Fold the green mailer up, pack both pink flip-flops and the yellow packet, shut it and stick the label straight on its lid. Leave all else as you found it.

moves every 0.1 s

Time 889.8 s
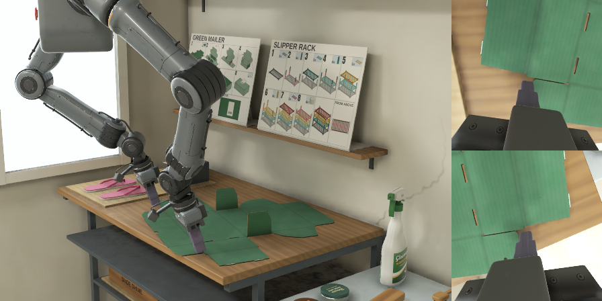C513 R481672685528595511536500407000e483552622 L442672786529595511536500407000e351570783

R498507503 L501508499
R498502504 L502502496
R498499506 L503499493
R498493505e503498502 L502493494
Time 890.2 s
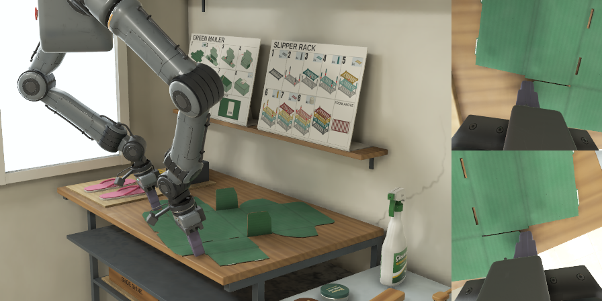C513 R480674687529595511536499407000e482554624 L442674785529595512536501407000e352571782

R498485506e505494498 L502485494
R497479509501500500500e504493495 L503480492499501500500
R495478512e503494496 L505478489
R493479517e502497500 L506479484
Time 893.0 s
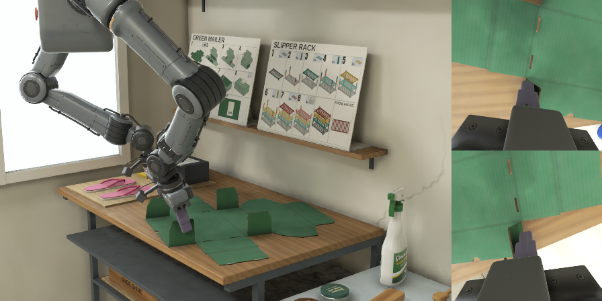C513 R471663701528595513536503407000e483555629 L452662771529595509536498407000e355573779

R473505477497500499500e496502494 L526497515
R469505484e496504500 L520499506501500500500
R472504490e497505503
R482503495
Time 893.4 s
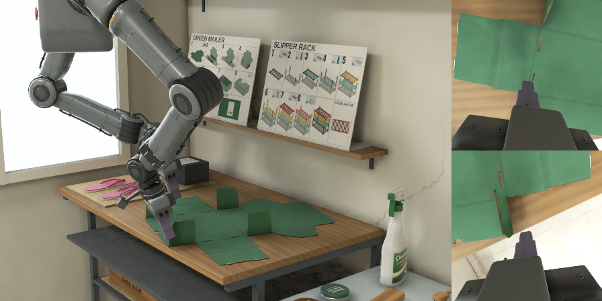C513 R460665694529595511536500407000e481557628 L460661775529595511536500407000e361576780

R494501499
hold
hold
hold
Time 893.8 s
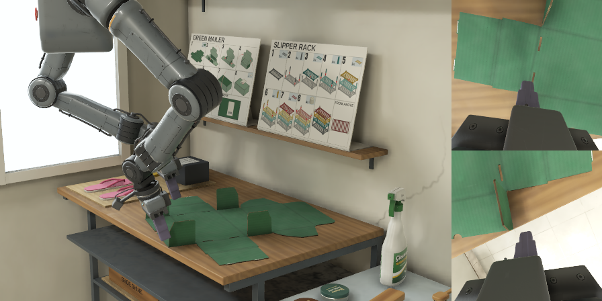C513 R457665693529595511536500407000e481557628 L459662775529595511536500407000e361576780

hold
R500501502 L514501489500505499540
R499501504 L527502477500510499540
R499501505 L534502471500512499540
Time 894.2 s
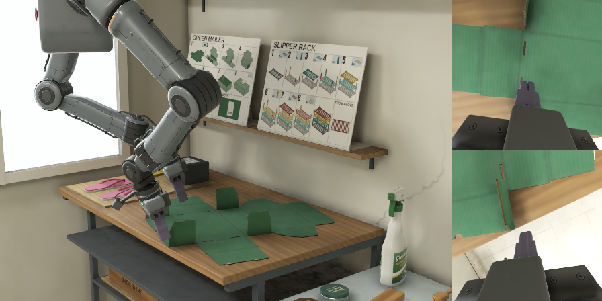C513 R457666694529595511536500407000e481558629 L467662768531595508526500403008e365578780

R498501506 L533502471500513499540
R497501506 L532503472500513499540
R499501506 L532504473500512499540
R500501505 L528508476500510499531
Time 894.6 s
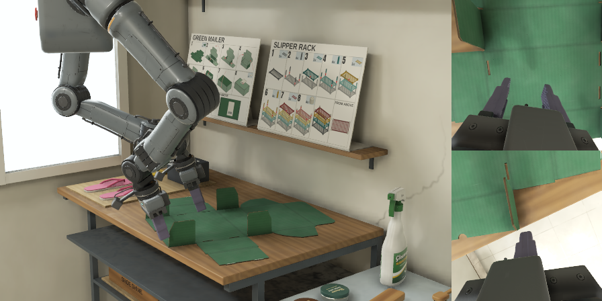C513 R456666697529595511536500407000e479559630 L481664756533594502508500400065e379582778

R499501504500501500500 L521514482500508499500
R497501504 L511520489500505499500
R498500504 L505522495
R499500505 L501517499
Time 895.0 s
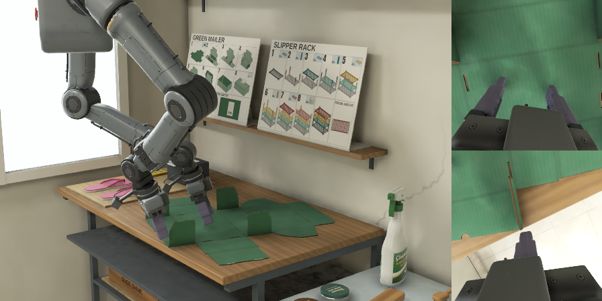C513 R455666698529595511535500406000e478561631 L486673752534594501501500400075e387584775

R499501504 L500510500
R500501503 L499507500
R503500502 L499508500
R506497501
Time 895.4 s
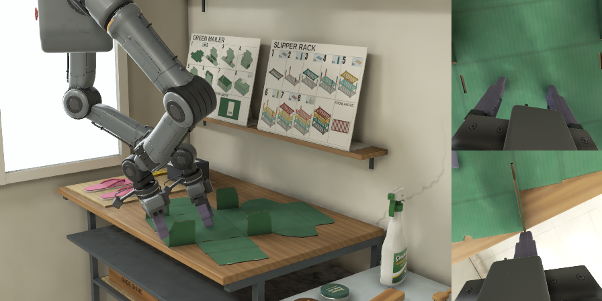C513 R456667700529595511535500406000e478561632 L486673752534594500502500400075e388584774

R507494501
R509491502e504495497
R510489502
R513487503
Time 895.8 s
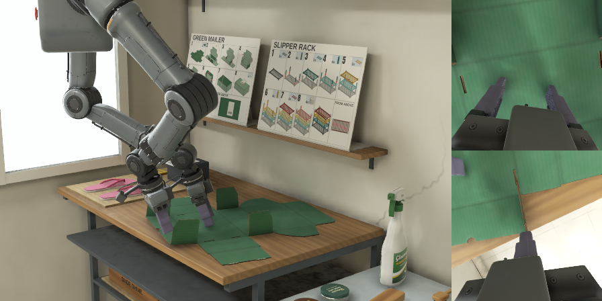C513 R459663701528595511535500406000e479560630 L486673752535594501502500400074e388584774

R515486503
R519486505
R523487506
R528488508e504496497
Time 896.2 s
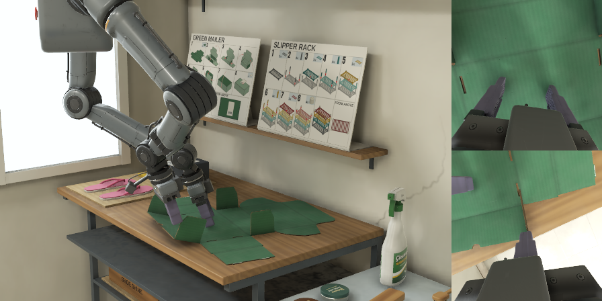C513 R466657703528595511535500406000e478559626 L486673752535594501502500400075e388584774

R533489510e506495501 L497509500
R540493513e506496506
R543498515e507497510
R541504514e508498513
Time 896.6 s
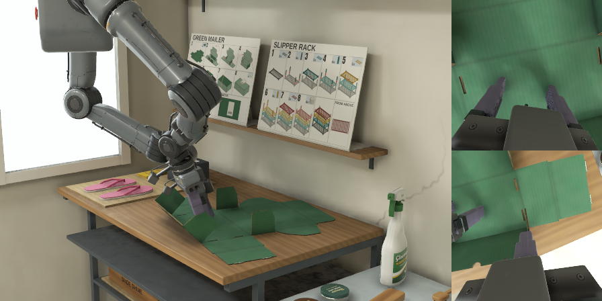C513 R482652708529595511535500406000e481557628 L486673752535594501502500400074e388584774

R534509511e507498513
R518506504
R501499498
R498490498
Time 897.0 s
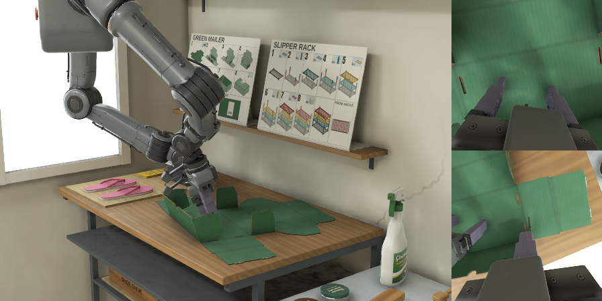C513 R488651710529595511535500406000e482556630 L486673752535594501502500400074e388584774

R504484499499500500500
R513489488494500503500e504497501
R519497474489501507500e505496505
R524501466487502509500e507495507
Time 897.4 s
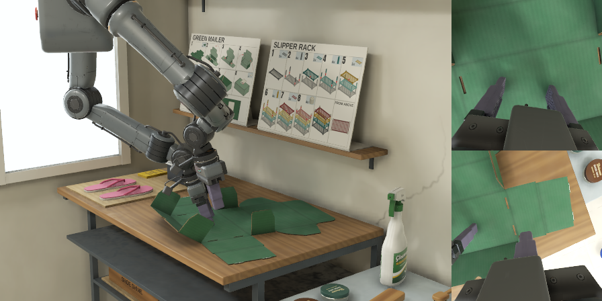C513 R495648703522598500534492406000e484555631 L486673752535594501502500400074e388584774

R525503464487502509500e508493506
R525508463491501506500e505492496
R526514464e501492483
R524522464503499498500e495493468
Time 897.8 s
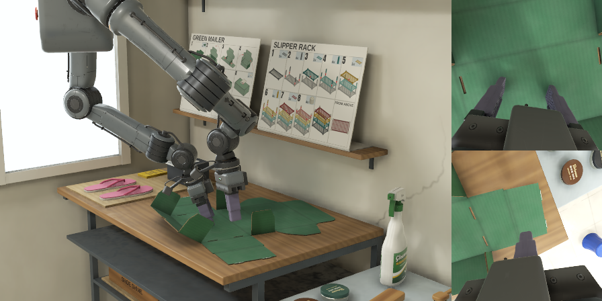C513 R506652687515598491534486407000e485552628 L486673752535594501502500400074e388584774

R522526469509499494500e490492460
R519525472511499493500
R518522476511499493500
R515519480510499493500
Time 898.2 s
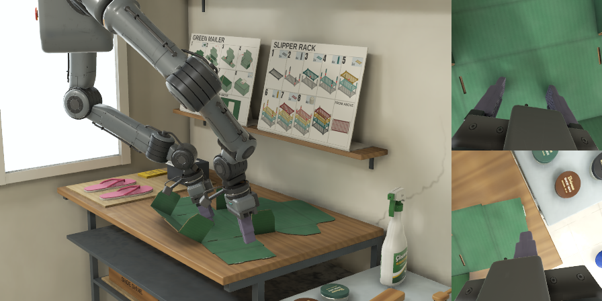C513 R515663676525597505534496406000e481549613 L486673752535594501502500400074e388584774

R511515484508499494500
R507508491
R502503497
hold
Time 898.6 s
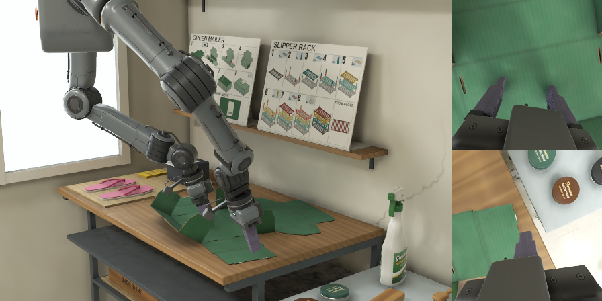C513 R517666672529595511535500406000e478549609 L486673752535594501502500400074e388584774

hold
hold
hold
R498500499
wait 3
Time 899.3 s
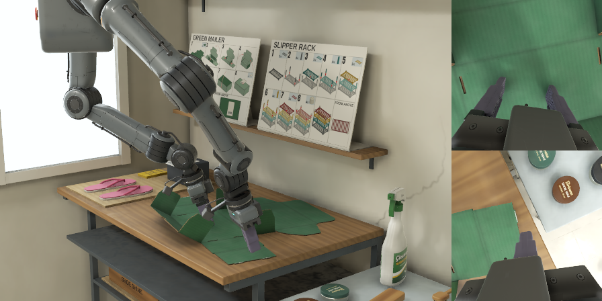C513 R517666672529595511535500406000e478549609 L486673752535594501502500400074e388584774

R502508502500498500500
R506516504500497500500
R506518505500497500500
R506515504500497500500
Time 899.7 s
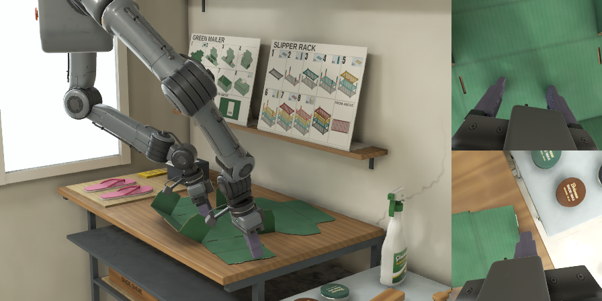C513 R519671674529595512538500408000e478552614 L486673752535594501502500400074e388584774

R502510503
R500505501
R498503503
R497501505e502500504
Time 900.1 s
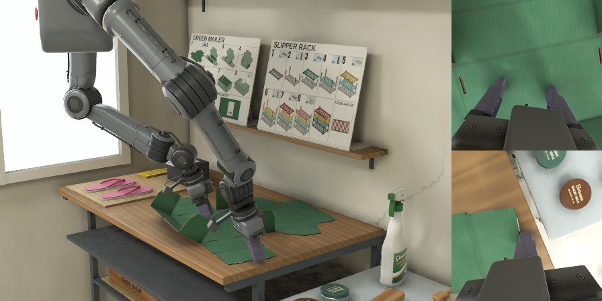C513 R520674675528595512540499408000e478554616 L486673752535594501502500400074e388584774

R496501507e502500504
R496499507501500500500e501500501
R497493505503500501500e501497495
R496487506506500502500
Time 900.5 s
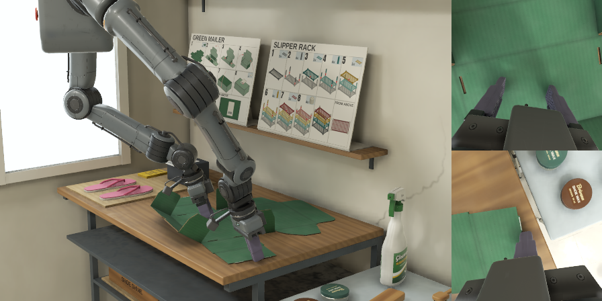C513 R519673676528595512539500408000e479553616 L486673752535594501502500400074e388584774

R495481509511500505500
R493478513515499507500
R491479519518499508500
R488483524518500508500
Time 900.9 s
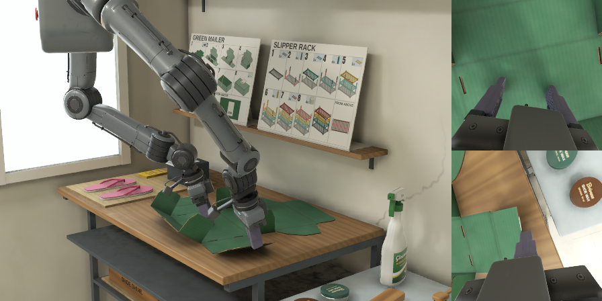C513 R518664678520593530539520410000e478548608 L486673752535594501502500400074e388584774

R486492529518500508500
R498501502500500500500 L498500502500500500500
hold
hold
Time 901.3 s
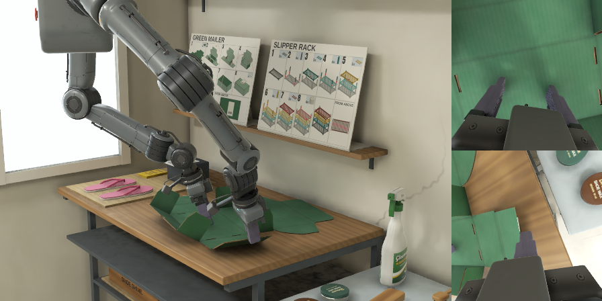C513 R517662680518592535538526411000e477548607 L486673752534594501502500400075e388584774

hold
hold
R501501498501500500500
R504508491505500502500 L500502500
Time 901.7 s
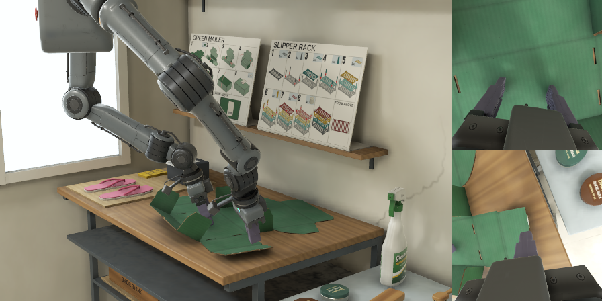C513 R517662680518592535538526411000e477548606 L486673752534594501502500400075e388584774

R507516485510500504500 L500505500
R504522491512500506500 L500506500
R500523501512500505500 L500508500
R498515505509500503500
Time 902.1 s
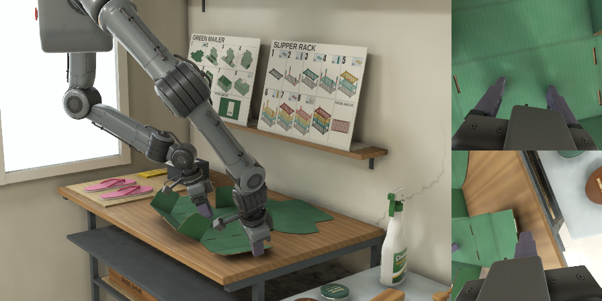C513 R519671677512586550535544417000e475553610 L486673752534594501502500400075e388584774

R497506504504500502500
R497501506
R496499508
R497491507
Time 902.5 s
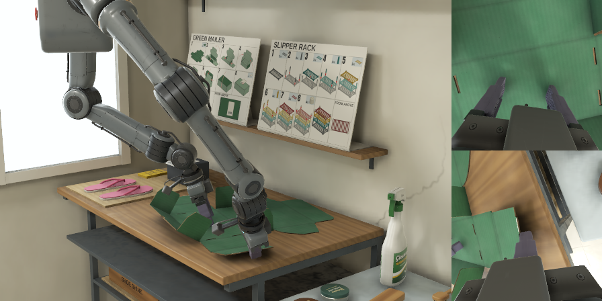C513 R517673680511584553535547419000e474555611 L486673752534594501502500400075e388584774

R497483508e503490491
R495480512e504489491
R493481515
R491484520
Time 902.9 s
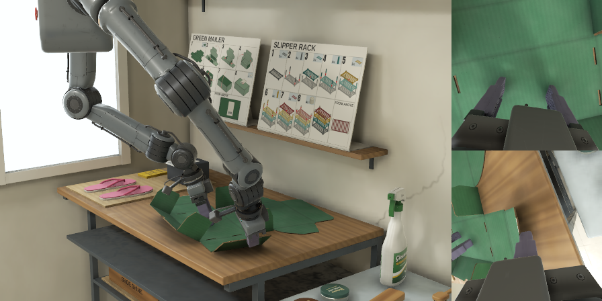C513 R516666683511584553535547419000e475551607 L486673752534594501502500400075e388584774

R490491523
R490512523
R490530520
R490530518
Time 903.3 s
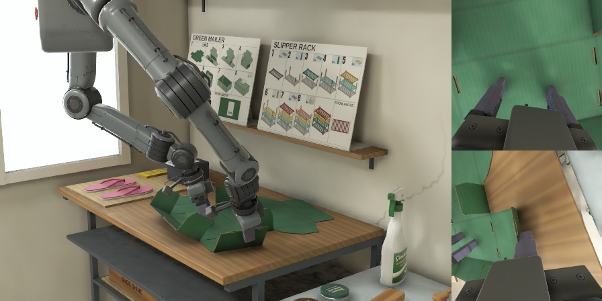C513 R514666690511584553534547419000e475554611 L486673752534594501502500400074e388584775

R489523520
R499498504499501499500
R499484502498500498500e504491492
R498476507497500498500e506487489
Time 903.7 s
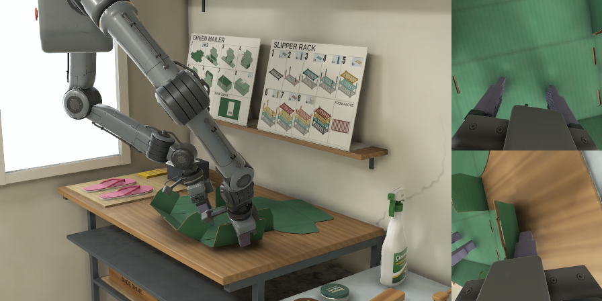C513 R511669696511585552535546418000e475556615 L486673752534594501502500400075e388584774

R496472511496500498500e506488490
R494470514497500498500e505489492
R492470517498500499500
R490475522
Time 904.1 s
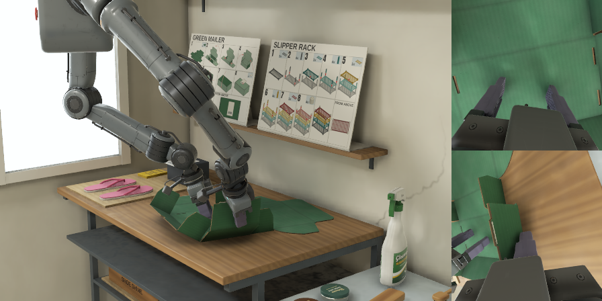C513 R509658701513587548536541416000e477551611 L486673752534594501502500400075e388584774

R488481527
R487487531
R487491530
R491496519e504504511
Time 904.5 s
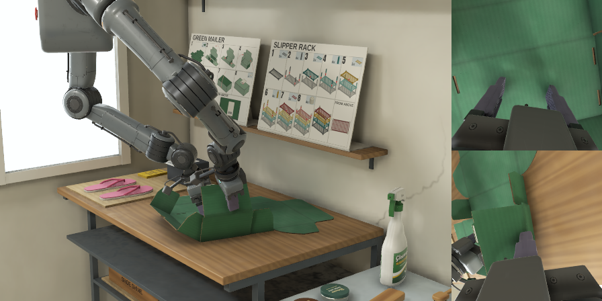C513 R504650713513587548536541416000e479553616 L486673752534594501502500400075e388584774

hold
hold
hold
hold
hold
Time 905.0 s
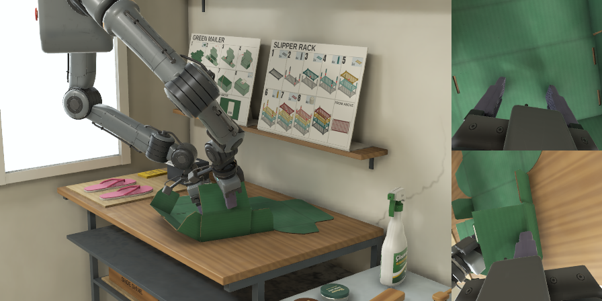C513 R502650716513587548536541416000e480553617 L486673752534594501502500400075e388584774

R500501499
hold
hold
R516504489497500499538
R532507480494500497500
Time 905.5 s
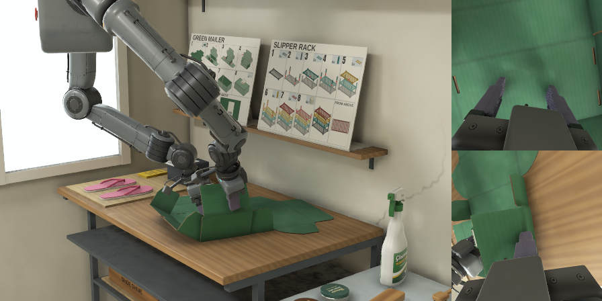C513 R504650714513588547536540416000e480553617 L486673752535594501502500400075e388584774

R538506482491500494500
R533504490489500491500
R527500499487500488500e512497520
R519497505486500488500
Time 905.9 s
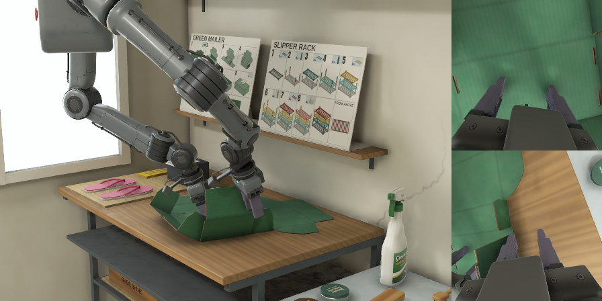C513 R519652709524592532540521411038e484551622 L486673752534594501502500400075e388584774

R516495509486500487500
R514495510487501487500
R514495512487501487500
R514494515486500489500
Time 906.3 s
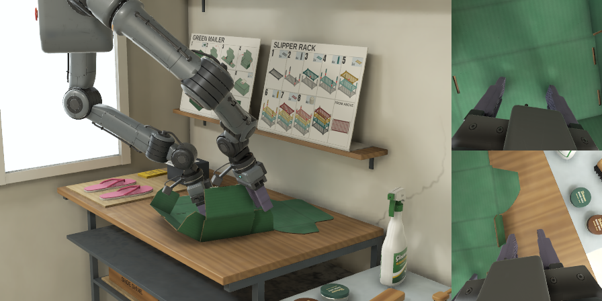C513 R526650714543590511541491409038e488552634 L486673752534594501502500400075e388584774

R513493524489501496500
R512494531493502504500
R505496530499502512500e500501541
R500499526503502516500
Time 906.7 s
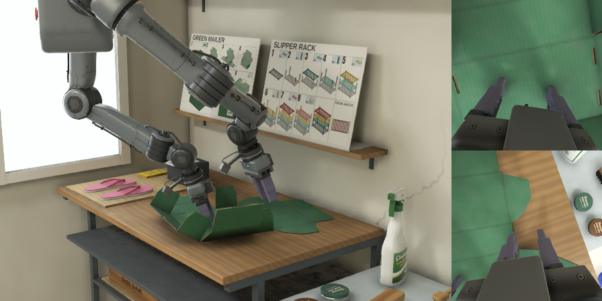C513 R530647725537593504540488409038e488554652 L486673752534594501502500400075e388584774

R500507521504501515500
R499516518504501513500
R499526510502501508500
R500535503
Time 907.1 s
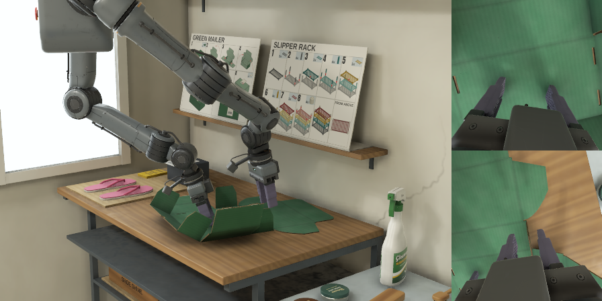C513 R530656733519598508540500408038e486554666 L486673752534594501502500400075e388584774

R501538499
R501534498
R501520499
hold
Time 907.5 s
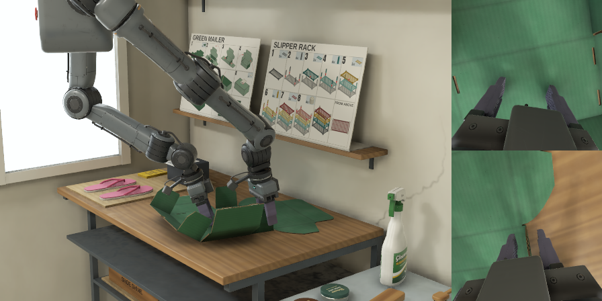C513 R530668733519598508540500408038e480556677 L486673752534594501502500400075e388584774

hold
hold
R500500499500500500462
R500500500
hold
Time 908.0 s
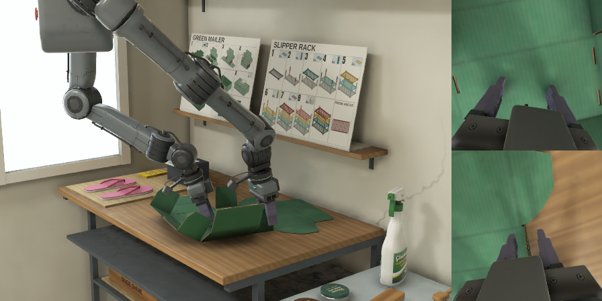C513 R530668733519598508540500408037e480556677 L486673752534594501502500400075e388584774

L499507499
L499506499
hold
R498501498 L497506498
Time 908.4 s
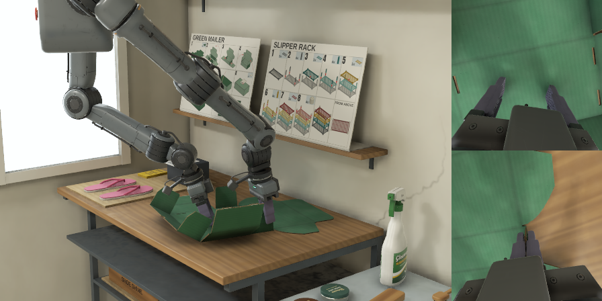C513 R530668734519598508540500408006e480556677 L486673752534594501502500400075e388584774

R496500497 L495506496
R494501494 L492506494
R491501493 L489506492
R490501493 L488506492
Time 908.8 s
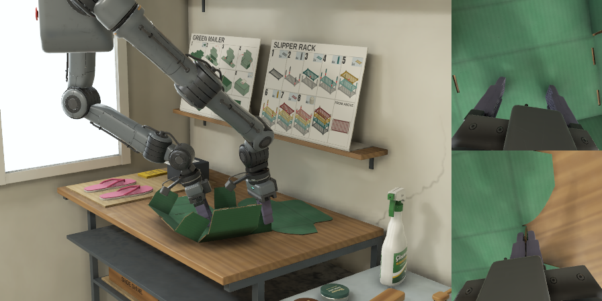C513 R529667732520598508539500408006e481558672 L485673751535594501502500400075e387584774

R490501493 L486506491
R490501493 L487506492
R491501494 L488506493
R493501496 L491506495
